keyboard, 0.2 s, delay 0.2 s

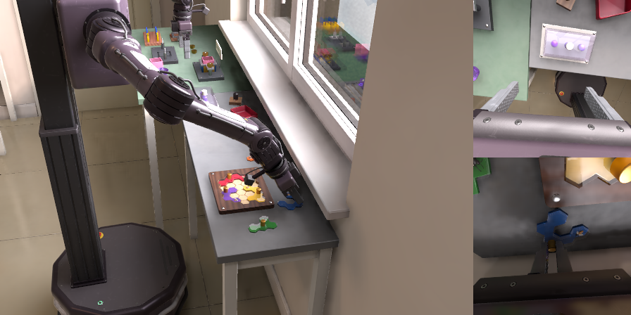R 187 906 1201, 51 85 11, -21 0 98, 12. L -194 702 1860, 0 100 0, 25 0 -97, 110. Base. Camera 936, 0 54 84, 100 -1 0

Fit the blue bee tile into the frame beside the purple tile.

R> a4 r21 w2 q2 x12
